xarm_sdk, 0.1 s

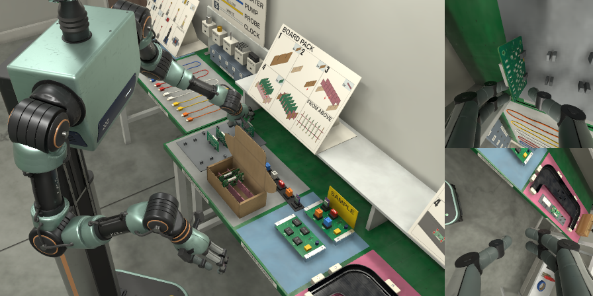R 440 -215 291, 47 15 -87, 89 -8 46, 20, tips 0 -19 145, 12 18 146, -12 18 146. L 308 662 46, 8 57 -82, -74 -52 -43, 28, tips 0 23 145, 12 -22 146, -12 -22 147. Base. Camera 656 -916 1341, -20 72 -67, 96 26 0
right.set_servo_cartesian([440.0, -215.3, 291.2, 152.3, -9.6, 90.0])
right.set_gripper_position(133)
right.move_thumb(0.0, -19.2, 145.2)
right.move_index(11.5, 17.6, 146.4)
right.move_middle(-11.5, 17.6, 146.4)
left.set_servo_cartesian([307.9, 661.7, 45.8, -152.2, 22.0, -43.9])
left.set_gripper_position(186)
left.move_thumb(0.0, 23.0, 145.5)
left.move_index(11.5, -21.7, 146.3)
left.move_middle(-11.5, -21.8, 146.9)
base.move(0.0, 0.0, 0.0)

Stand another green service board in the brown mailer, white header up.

right.set_servo_cartesian([440.0, -215.2, 291.2, 152.2, -9.7, 90.0])
right.set_gripper_position(137)
right.move_thumb(0.0, -19.5, 145.1)
right.move_index(11.5, 18.1, 146.4)
right.move_middle(-11.5, 18.1, 146.4)
left.set_servo_cartesian([307.9, 661.8, 45.9, -152.2, 22.0, -43.9])
left.set_gripper_position(101)
left.move_thumb(0.0, 13.0, 143.5)
left.move_index(11.5, -17.7, 147.3)
left.move_middle(-11.5, -17.8, 147.9)
base.move(0.1, 0.0, 0.0)
